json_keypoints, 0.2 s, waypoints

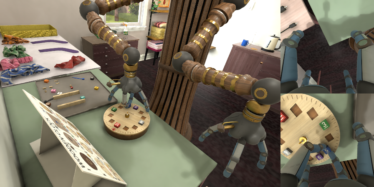R 568 -85 61, 0 1 -100, -98 -18 0, 19, tips 0 -19 178, 116 0 177, 0 19 178, -116 0 177. L 629 439 106, 0 0 -100, 0 -100 0, 195, tips 0 110 179, 110 0 179, 0 -110 179, -110 0 179. Base. Camera 1187 285 603, -76 -37 -54, -50 86 10
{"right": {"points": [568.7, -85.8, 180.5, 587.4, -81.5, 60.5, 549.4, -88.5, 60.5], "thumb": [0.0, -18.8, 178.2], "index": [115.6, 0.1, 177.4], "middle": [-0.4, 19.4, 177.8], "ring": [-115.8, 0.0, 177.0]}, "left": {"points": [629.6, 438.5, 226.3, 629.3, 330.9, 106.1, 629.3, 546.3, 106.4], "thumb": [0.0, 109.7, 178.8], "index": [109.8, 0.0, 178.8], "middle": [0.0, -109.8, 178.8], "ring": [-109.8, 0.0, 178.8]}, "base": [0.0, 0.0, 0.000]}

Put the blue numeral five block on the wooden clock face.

{"right": {"points": [568.4, -85.6, 180.1, 579.8, -83.3, 60.1, 556.2, -87.5, 60.2], "thumb": [0.0, -12.4, 175.0], "index": [115.5, 0.0, 177.5], "middle": [-0.6, 11.9, 174.3], "ring": [-116.4, 0.0, 176.3]}, "left": {"points": [629.2, 438.3, 226.5, 629.1, 330.7, 106.4, 629.1, 546.1, 106.6]}, "base": [0.0, 0.3, 0.000]}
